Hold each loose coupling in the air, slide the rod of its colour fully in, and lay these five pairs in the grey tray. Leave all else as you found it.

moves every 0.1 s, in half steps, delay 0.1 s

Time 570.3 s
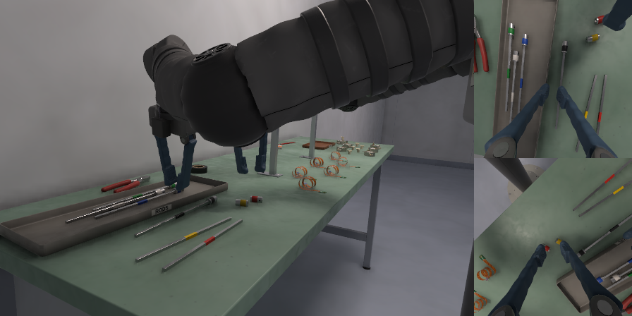C510 R508547451510599487418501443032e576497498 L469551429502597525582513445017e497501338

R487536494494386489500e455518438 L582522407487504483500
R489536493491402488500e461508448 L568528421490504485500
R490534495492422490500e469502458 L554530439
R493528498493452494500 L535528461495502491500
R496524500 L522524479
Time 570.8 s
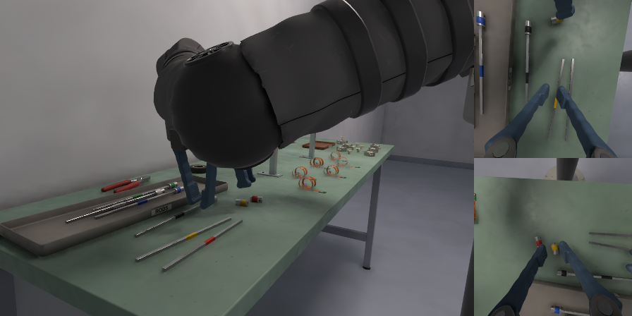C510 R506554450525597495477501403028e567500486 L483555412510598518582502442017e497503321

R497516499 L510516492
hold
L499502498500500500500
hold
hold
hold
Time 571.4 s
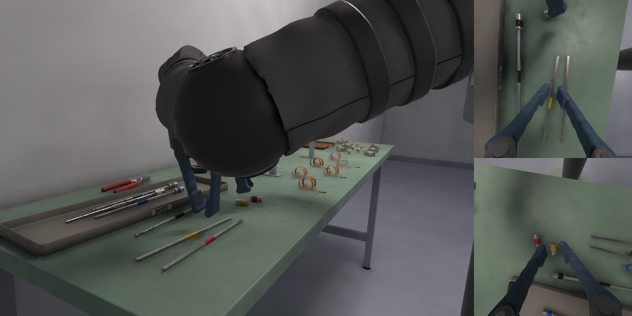C510 R505557450526597495482500402028e566501483 L485558410512598517582500442017e498505319

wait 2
R501520502500498500500 L502522499
R501540502 L502540499
R501552502 L502552499
R500548500 L500546500
R500534500 L500532500
R500520500 L500520500
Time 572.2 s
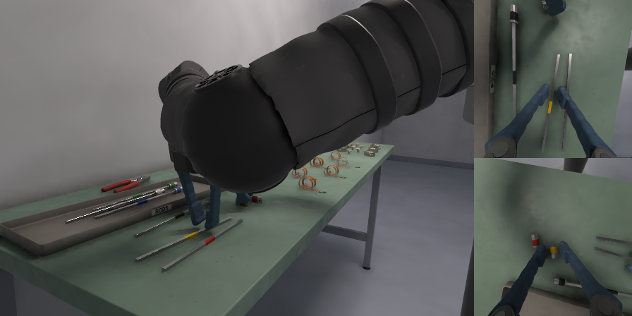C510 R505564450526596495483500401028e567506481 L485565410512598517582500442017e500508319

hold
R500504500
L500506500
R500500500500500500472 L500506500500500500492
L500506500500500500492
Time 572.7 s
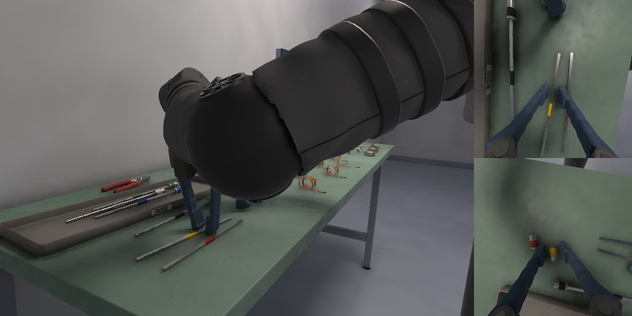C510 R505566450526597495483500401028e568507480 L485567410512598517582500442017e501509319

L500506500500500500492
L501506502500500500489
hold
hold
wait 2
R499484498 L500500500
